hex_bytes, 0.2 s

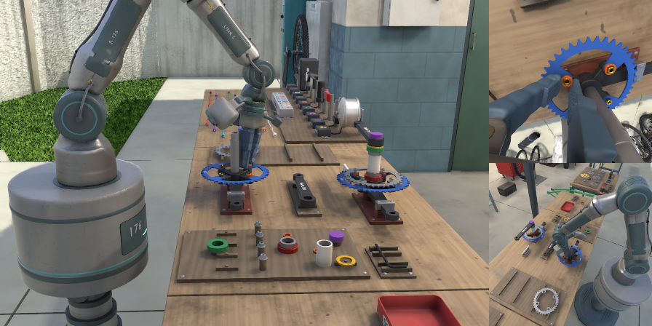R -3 445 1338, -16 98 -9, -44 -16 -88, 17. Base. Camera 513, 0 32 95, 100 0 0

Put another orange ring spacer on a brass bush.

7FF8007F9800800800A43800800800
